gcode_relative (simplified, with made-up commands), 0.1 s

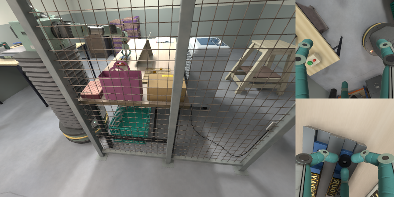R 577 -472 29, -1 0 -100, -15 -99 1, 30, tips 0 -24 132, 20 12 132, -20 11 132. L 468 413 270, 0 0 -100, 0 -100 0, 142, tips 0 82 147, 71 -41 147, -71 -41 147. Base. Camera -898 -1015 579, 76 16 -63, 17 -98 -5

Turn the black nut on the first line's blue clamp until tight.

T1 G91 G1 X0.0 Y0.0 Z0.0 A-0.2 B0.0 C11.9 S28.5
T1 M100 (thumb) 0.0 1.4 0.0
T1 M100 (index) -1.5 -1.1 0.0
T1 M100 (middle) 1.6 -1.0 0.0
